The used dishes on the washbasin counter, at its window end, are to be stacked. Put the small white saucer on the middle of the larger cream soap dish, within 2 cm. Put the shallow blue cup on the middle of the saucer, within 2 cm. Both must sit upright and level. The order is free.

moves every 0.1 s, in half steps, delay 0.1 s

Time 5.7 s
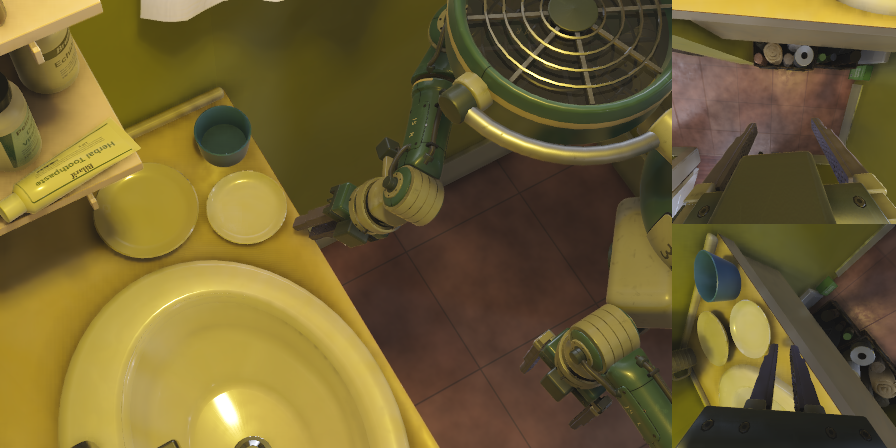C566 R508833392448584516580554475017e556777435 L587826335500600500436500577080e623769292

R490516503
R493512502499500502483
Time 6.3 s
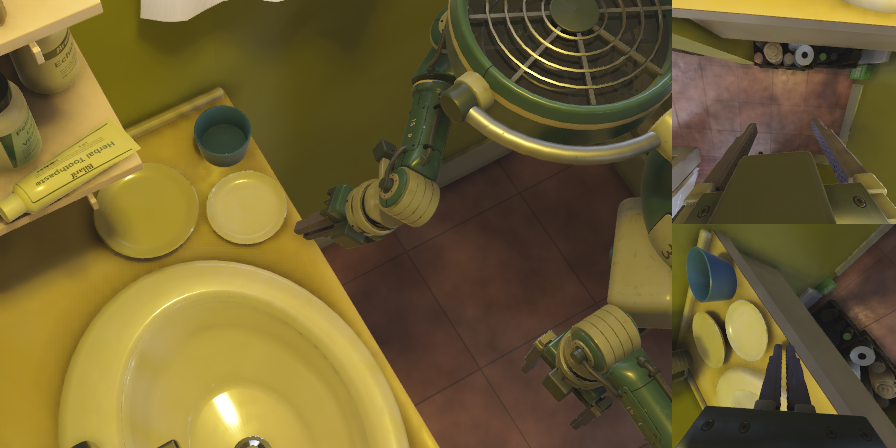C566 R507835393449584516580554475001e557777435 L588826335500600500436500577080e623769292

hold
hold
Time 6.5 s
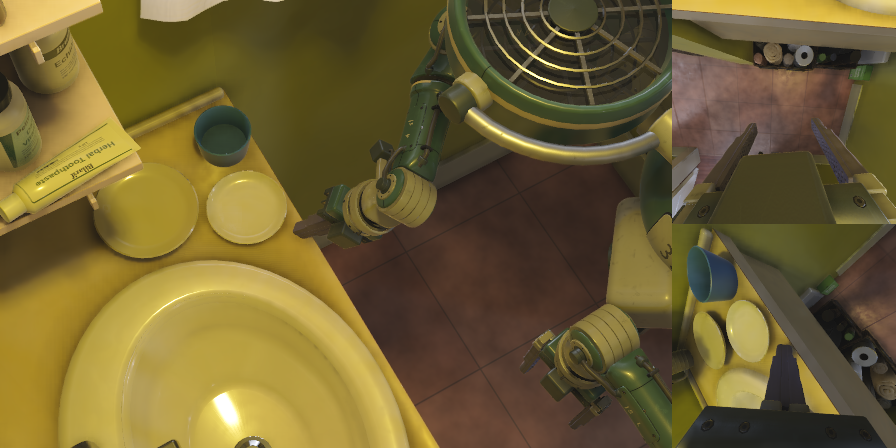C566 R506836393448584516580555475000e557777435 L587826335500600500436500577080e623769292

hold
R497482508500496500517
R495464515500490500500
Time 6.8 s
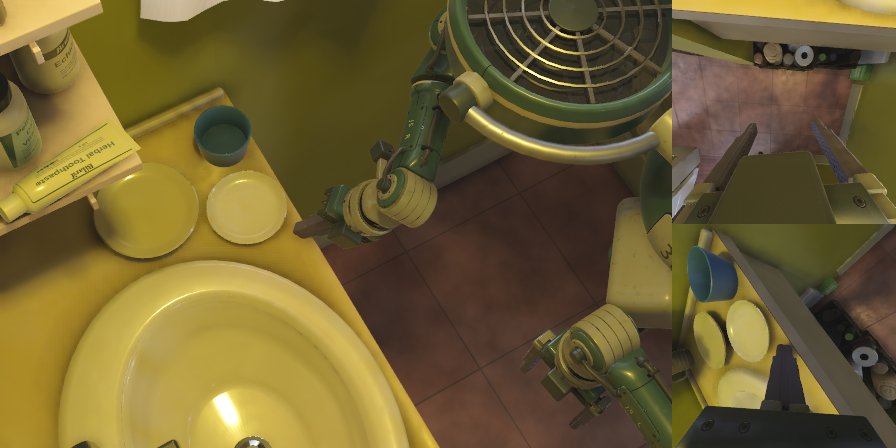C566 R506836393448584516580555475000e557777435 L587826335500600500436500577080e623769292

R493452521500488500500
R496458518500488500500
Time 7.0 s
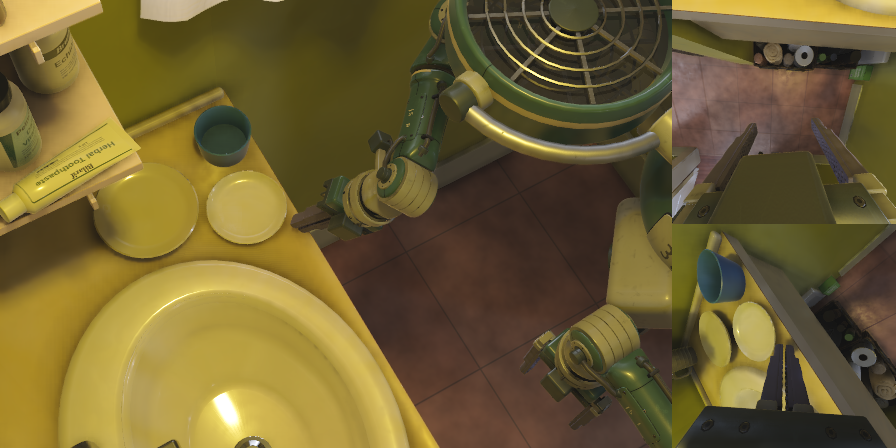C566 R505832395447584514581555478007e556775437 L587826335500600500436500577080e623769292

R499474510
hold
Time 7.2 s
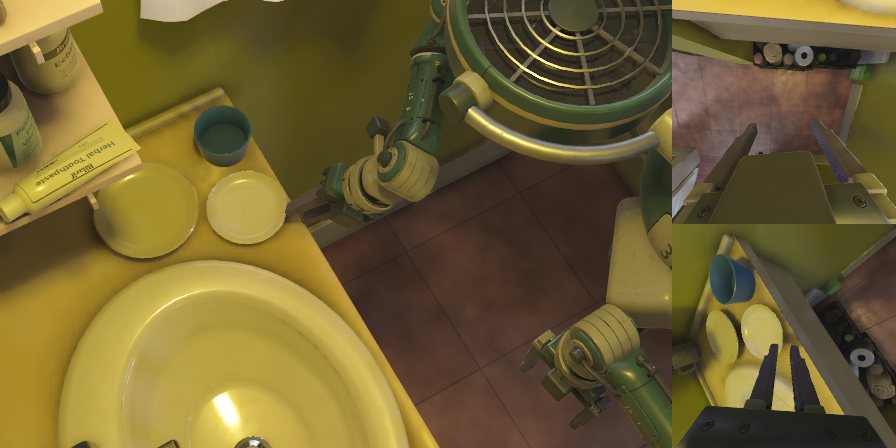C566 R505828396447584512582555481017e556771440 L587826335500600500436500577080e623769292

R500498500
hold
hold
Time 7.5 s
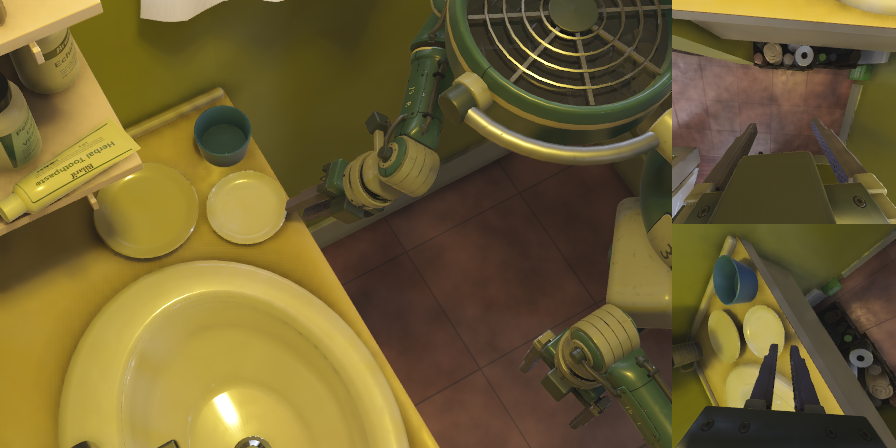C566 R505827396447584512582555482017e556769441 L587826335500600500436500577080e623769292

R490516503
R481530506
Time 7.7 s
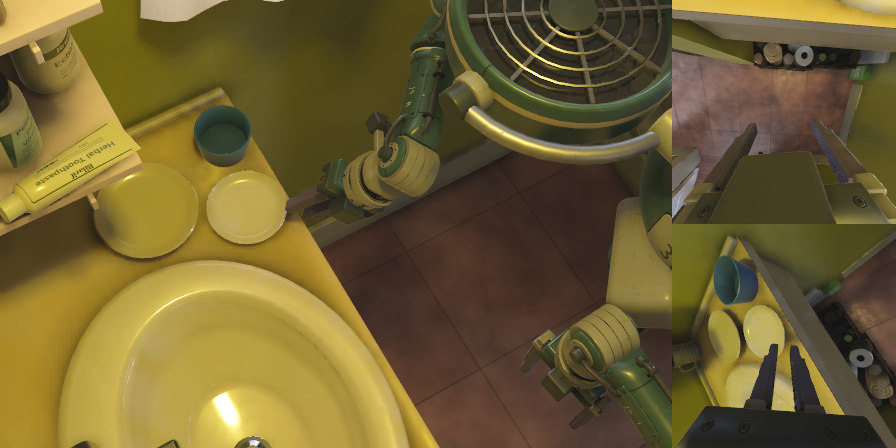C566 R505827396447584512582555482017e556769441 L587826335500600500436500577080e623769292

R476536507
R482530504
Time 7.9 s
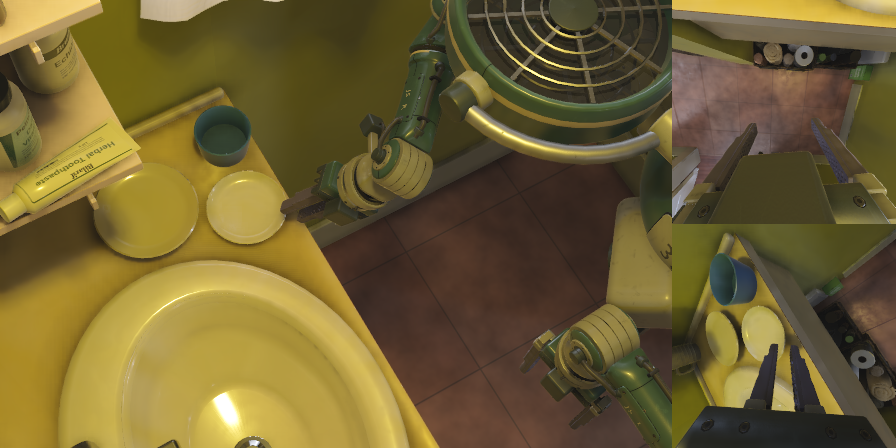C566 R503830397447584512582555481017e556770441 L587826335500600500436500577080e623769292

R484526503
R486524504
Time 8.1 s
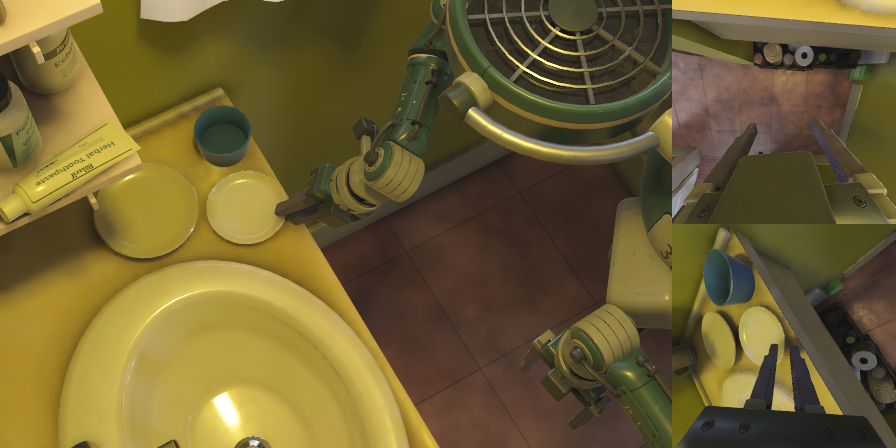C566 R501833398447584512582554482017e556772440 L587826335500600500436500577080e623769292

R491516501
R493512502500500500483
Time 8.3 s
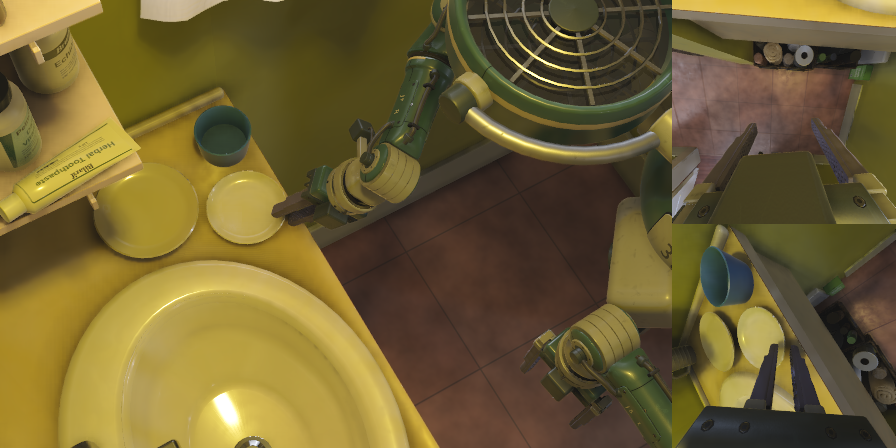C566 R500834398447584512582554481017e556772439 L587826335500600500436500577080e623769292

hold
hold
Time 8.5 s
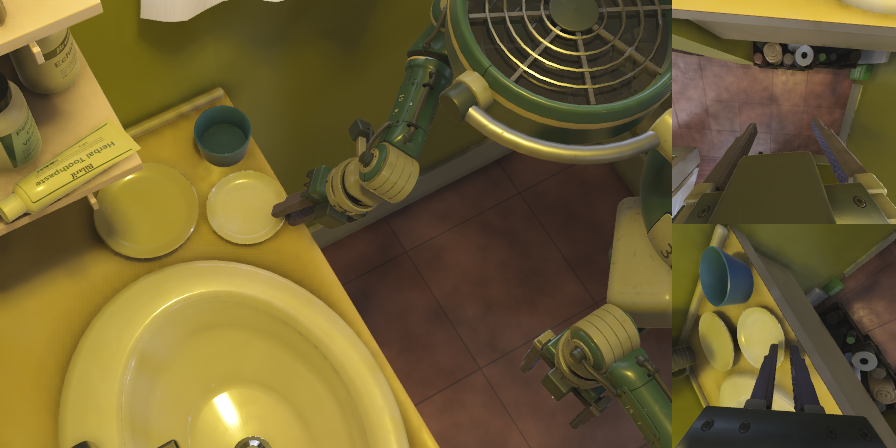C566 R500834398448584512582554481017e556772439 L587826335500600500436500577080e623769292

hold
hold
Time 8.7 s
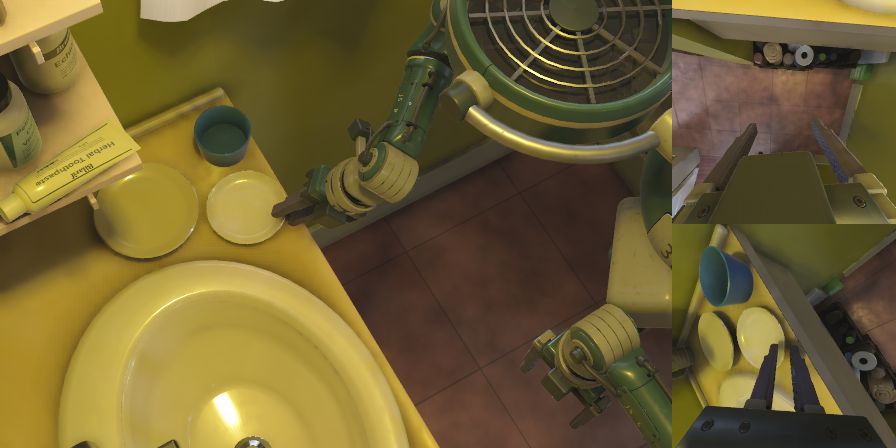C566 R501835398448585512583553481014e556772439 L587826335500600500436500577080e623769292

hold
hold
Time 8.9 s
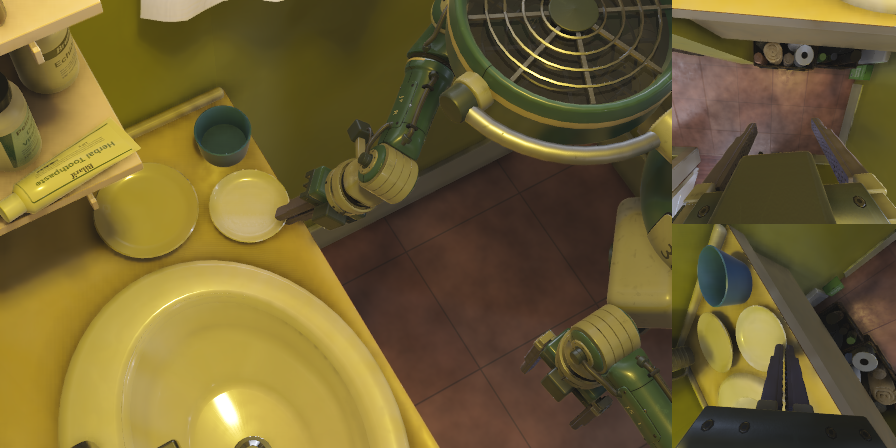C566 R500835398447584512582554482002e556773439 L587826335500600500436500577080e623769292

hold
hold
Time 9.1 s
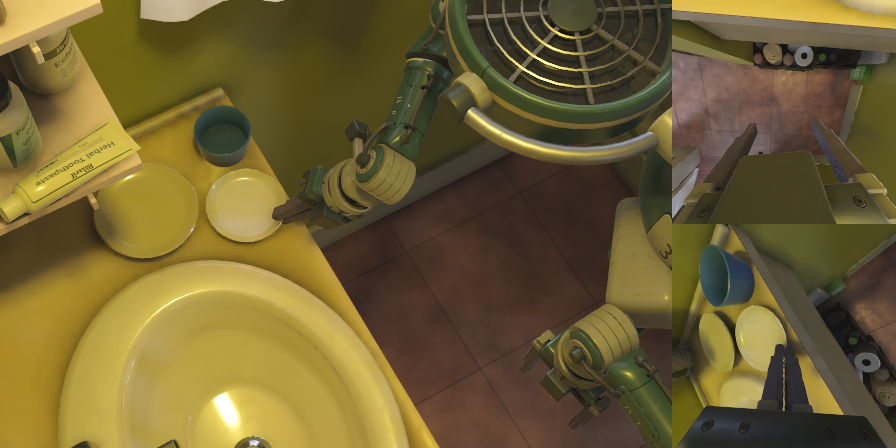C566 R499835398447584512582555482002e556773439 L587826335500600500436500577080e623769292

hold
R507476498499494497500
R503450499499490497500
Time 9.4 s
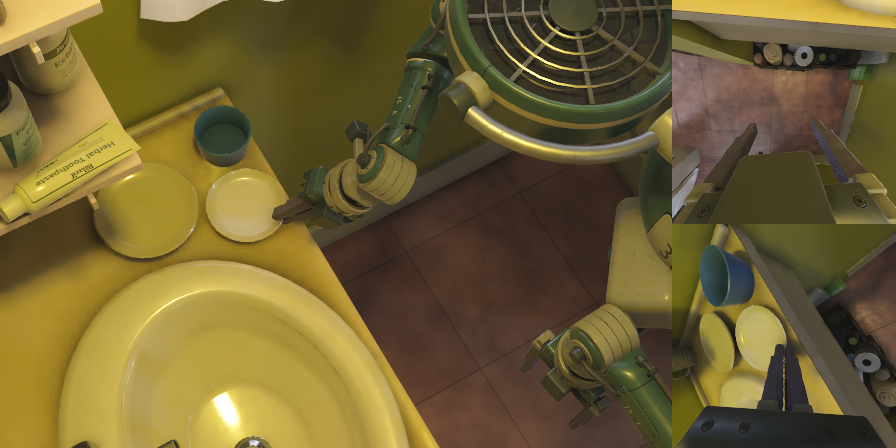C566 R499835398446583512581555482002e557773439 L587826335500600500436500577080e623769292

R472436501500484500500
R434446500500480500500
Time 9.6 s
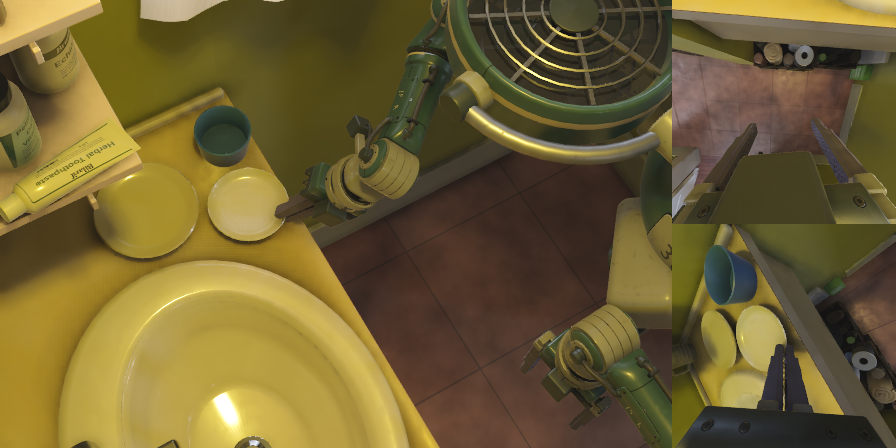C566 R500831398447584510583554484002e556770441 L587826335500600500436500577080e623769292

R403468499500480500500
R386484500499480502500
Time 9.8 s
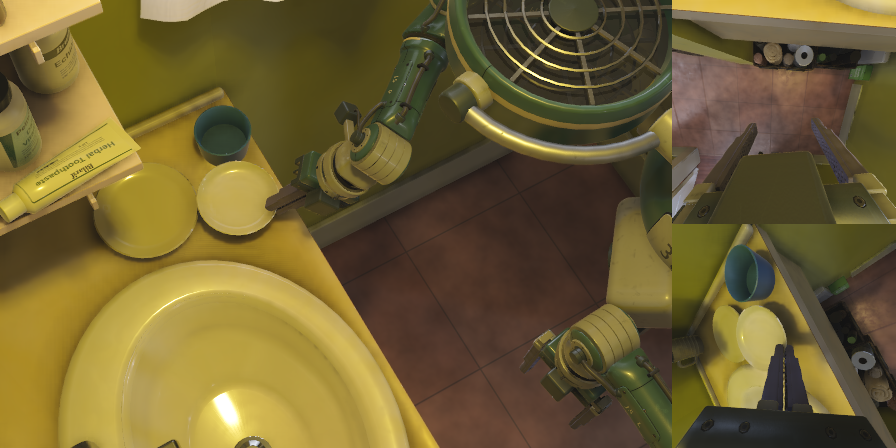C566 R495826398447584507584554489002e555767441 L587826335500600500436500577080e623769292

R381500500499480502500
R383506501501480503500
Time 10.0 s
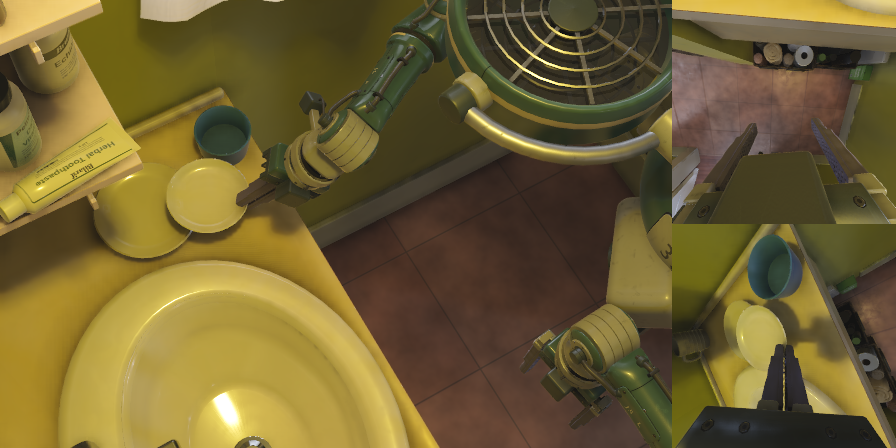C566 R484824398447585503584553494002e553768437 L587826335500600500436500577080e623769292

R404514502501484503500
R430518501501488503500
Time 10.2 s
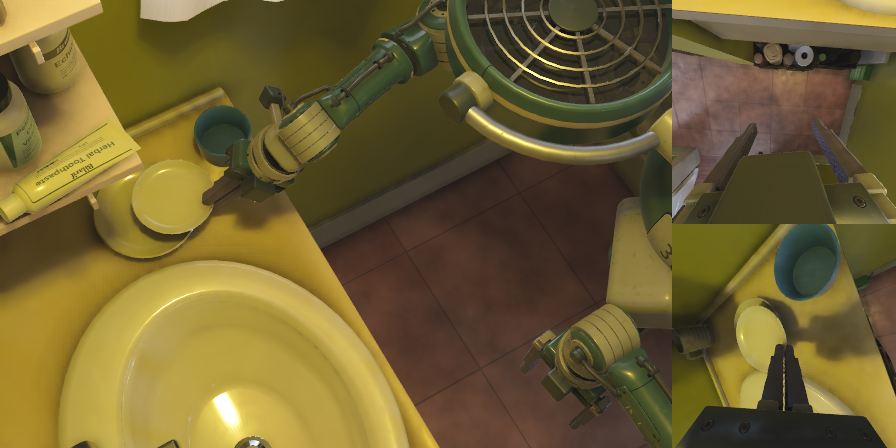C566 R473825398447585499585553500002e550770431 L587826335500600500436500577080e623769292

R462516499501492503500
hold
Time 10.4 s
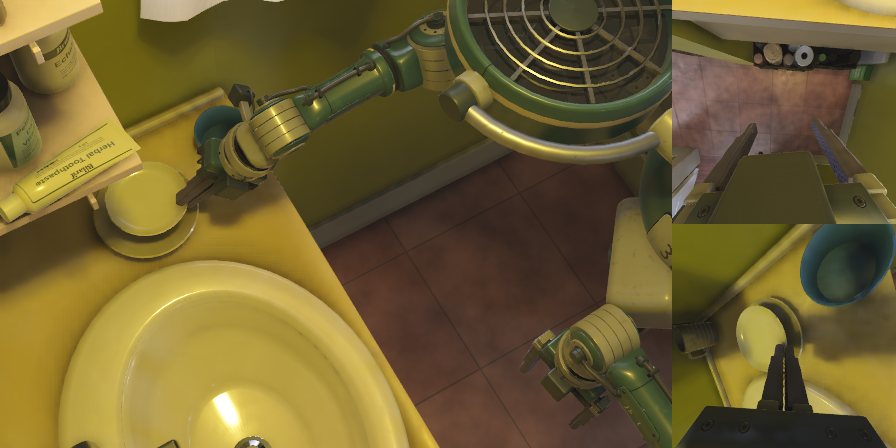C566 R465826398446584497584554504002e547770424 L587826335500600500436500577080e623769292

hold
hold
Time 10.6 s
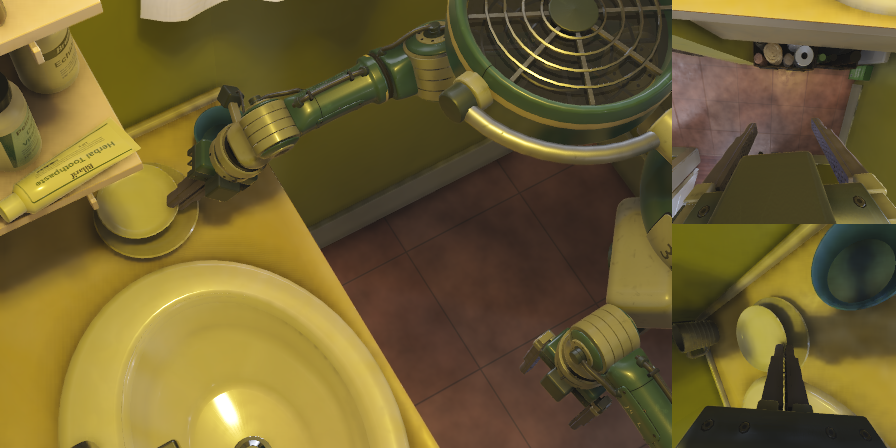C566 R463827398446584496584554505002e547770422 L587826335500600500436500577080e623769292

hold
R501510498
